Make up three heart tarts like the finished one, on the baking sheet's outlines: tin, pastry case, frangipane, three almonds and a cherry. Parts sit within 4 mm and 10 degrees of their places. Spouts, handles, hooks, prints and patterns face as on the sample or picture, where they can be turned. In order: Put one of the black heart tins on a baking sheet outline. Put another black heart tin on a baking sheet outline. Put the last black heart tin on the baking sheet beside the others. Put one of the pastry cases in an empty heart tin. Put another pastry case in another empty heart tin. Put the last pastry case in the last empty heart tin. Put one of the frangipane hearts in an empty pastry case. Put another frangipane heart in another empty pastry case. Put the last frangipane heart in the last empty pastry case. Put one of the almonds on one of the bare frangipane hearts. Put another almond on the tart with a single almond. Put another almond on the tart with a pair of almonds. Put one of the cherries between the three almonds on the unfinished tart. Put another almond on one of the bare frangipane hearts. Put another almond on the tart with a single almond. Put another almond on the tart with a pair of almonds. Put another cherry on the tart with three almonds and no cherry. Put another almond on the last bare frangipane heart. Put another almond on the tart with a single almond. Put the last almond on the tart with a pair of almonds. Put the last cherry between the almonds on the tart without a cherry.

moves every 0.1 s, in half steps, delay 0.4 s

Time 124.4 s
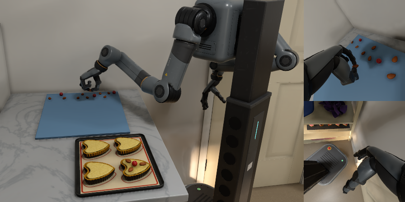C522 R591661640537585461424551540096t517487622i529606623m506607625r482607621e659586598 L431634597500600500600500503001t517466607i525443609m506455565r487458558e525610541

L520500390498460499500e538494469
L520500390498460499500e531490461
L519500388498462499500e527488455
L519500388498462499500e528488462
L520498390499460502500e529492476
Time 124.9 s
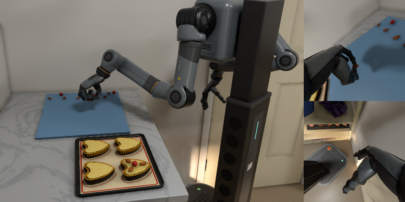C522 R591661640537585461424551540096t517487622i529606623m506607625r482607621e659586598 L437634568500600501593500536001t517466607i525443609m506455565r487458558e537610533

L520500390500460500500
L520500390498464499500
L520500390498468499500e520488481
L521502388498472499500e520482465
L519506392500476500500e520484467
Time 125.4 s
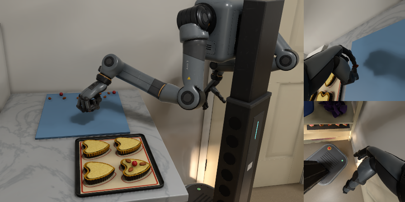C522 R591661640537585462424551540096t517487622i529606623m506607625r482607621e659586598 L442634541500600500576500565001t517466607i525443609m506455565r487458558e544607525

L518510405499482502500
L514514423497486501500
L510518450498490499500
L505516474500494500500
L502510490
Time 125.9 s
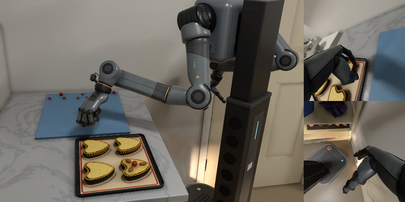C522 R591661640537585462424551540096t517487622i529606623m506607625r482607621e659586598 L448635508500600501553499585001t517466607i525443609m506455565r487458558e550604518

hold
hold
hold
hold
L499508502498496499500
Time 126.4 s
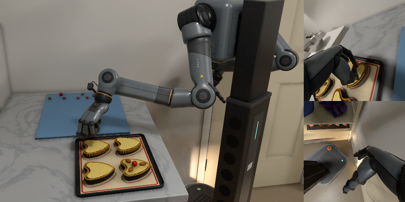C522 R591661640537585462424551540096t517487622i529606623m506607625r482607621e660586598 L449639498500600500548500588001t517466607i525443609m506455565r487458558e552603518

L499516502500494500500
L500522500500496500500
L503524499
L502520501
L500514500
hold
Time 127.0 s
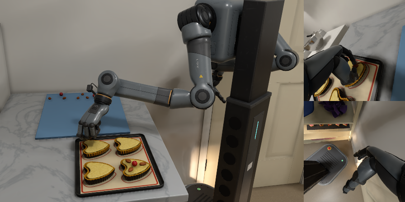C522 R591661640537585462424551540096t517487622i529606623m506607625r482607621e660586598 L449642499500600500545500589001t517466607i525443609m506455565r487458558e551604519

hold
hold
Lt500499499i500502499
Lt499500500i500501500
Lt500501500i500499500
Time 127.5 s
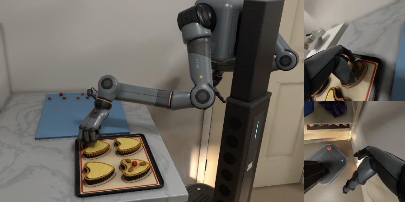C522 R591661640537585462424551540096t517487622i529606623m506607625r482607621e660586598 L449645499500600500545500589001t517466607i525443609m506455565r487458558e552604519

Lt500502500i500498500
Lt501502500i500497500
Lt500503500i500497500
Lt501505501i501493500m500501504r500501503
Lt500504500m500500506r500501505
